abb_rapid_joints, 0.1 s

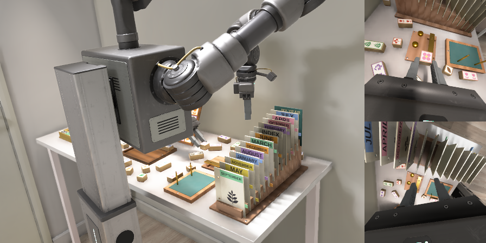R joints 123 21 -113 131 -62 16 67, 395 -146 1071, 0 0 -100, -75 -66 0, 45. L joints 66 55 -107 126 -17 -10 -123, 377 122 888, 12 -77 -62, -99 -16 1, 30. Torso joints 776. Base. Camera -401 -918 1452, 52 78 -33, 81 -58 -11
T_ROB_R: MoveAbsJ [122.9,20.6,-113.0,131.3,-62.0,16.5,67.3], vmax, fine, tool0;
T_ROB_R: g_MoveTo 45.2;
T_ROB_L: MoveAbsJ [65.9,54.8,-106.8,126.1,-16.7,-9.8,-123.0], vmax, fine, tool0;
T_ROB_L: g_MoveTo 29.9;
Set_torso [776.4];
Set_base [0.0,0.0,0.0];

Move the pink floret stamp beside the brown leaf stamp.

T_ROB_R: MoveAbsJ [122.8,20.6,-113.1,131.3,-62.0,16.3,67.4], vmax, fine, tool0;
T_ROB_L: MoveAbsJ [60.6,60.3,-109.5,128.5,-13.7,-8.2,-133.5], vmax, fine, tool0;
T_ROB_L: g_MoveTo 22.0;
Set_base [0.2,0.0,0.0];
